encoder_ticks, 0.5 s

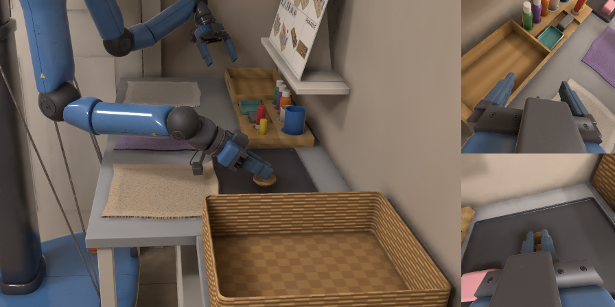R joints 25 -4 100 31 -45 -36, 572 -354 49, 85 1 -53, 0 -100 0, 16. L joints 33 14 101 45 -109 -73, 521 323 126, 36 -56 -75, -84 -54 0, 94. Torso joints 649. Base. Camera 361 -1495 624, 10 90 -42, 99 -9 4
2331,2005,3188,2398,1534,1633,16,2422,2211,3197,2557,812,1218,94,649,0,0,2048

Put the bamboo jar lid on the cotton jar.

2207,1968,3354,2225,1462,1852,11,2422,2211,3197,2557,812,1218,94,649,0,0,2048
